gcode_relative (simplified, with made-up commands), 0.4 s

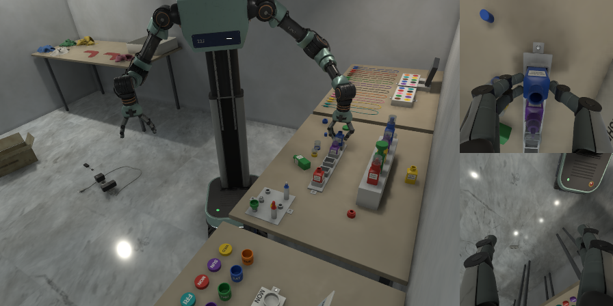R 410 -386 222, 0 0 -100, -21 98 0, 126, tips 0 -75 146, 12 74 147, -12 74 147. L 327 569 75, -2 0 -100, 49 87 -1, 38, tips 0 28 145, 12 -27 146, -12 -28 147. Base. Camera 1658 141 897, -83 -7 -55, -3 100 -9

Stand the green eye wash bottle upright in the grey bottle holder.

T1 G91 G1 X0.2 Y0.4 Z0.0
T2 G91 G1 X-0.9 Y-0.1 Z-0.2 A0.0 B0.0 C0.0 S48.5
T2 M100 (thumb) 0.0 3.7 0.0
T2 M100 (index) 0.0 -3.6 0.0
T2 M100 (middle) 0.0 -2.8 0.0
